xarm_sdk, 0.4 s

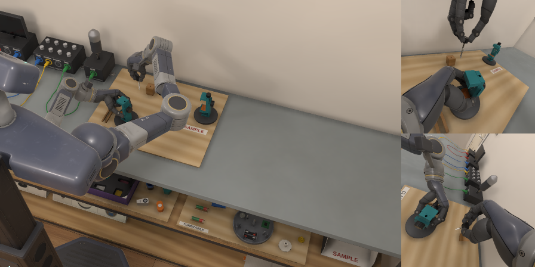R 638 -80 991, 1 1 -100, 33 94 1, 10, tips 16 32 124, 24 57 125, 7 59 125, -10 43 56, -22 42 51. L 539 -57 882, -25 -75 -61, -95 32 0, 28, tips 16 -26 124, 24 -68 125, 6 -70 125, -10 -43 56, -22 -42 50. Base. Camera -529 -680 2255, 60 17 -78, 31 -95 3
right.set_servo_cartesian([637.7, -79.7, 991.2, 179.5, 0.5, 160.5])
right.set_gripper_position(92)
right.move_thumb(15.7, 32.3, 124.2)
right.move_index(24.2, 56.5, 125.4)
right.move_middle(6.7, 58.9, 125.3)
right.move_ring(-10.1, 43.1, 55.9)
right.move_little(-21.9, 41.9, 51.2)
left.set_servo_cartesian([539.4, -57.0, 881.7, 179.9, -52.2, -108.5])
left.set_gripper_position(244)
left.move_thumb(15.6, -26.3, 124.1)
left.move_index(24.1, -67.8, 125.3)
left.move_middle(6.1, -70.0, 125.1)
left.move_ring(-10.2, -43.4, 55.5)
left.move_little(-22.2, -41.8, 50.5)
base.move(0.0, 0.0, 0.0)

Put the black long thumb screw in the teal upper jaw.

right.set_servo_cartesian([588.4, -71.9, 1014.8, 179.9, 0.5, 186.0])
right.set_gripper_position(0)
right.move_thumb(17.1, 47.4, 119.2)
right.move_index(22.2, 48.7, 122.5)
right.move_middle(6.3, 51.1, 122.4)
right.move_ring(-10.0, 42.8, 55.8)
right.move_little(-21.2, 41.1, 51.8)
left.set_servo_cartesian([538.9, -56.9, 879.8, 179.6, -52.1, -108.4])
left.set_gripper_position(112)
left.move_thumb(16.5, -46.7, 118.5)
left.move_index(22.7, -57.1, 122.3)
left.move_middle(5.5, -60.4, 122.2)
left.move_ring(-10.3, -43.7, 55.4)
left.move_little(-21.4, -40.9, 51.2)
base.move(0.0, -0.1, 0.0)
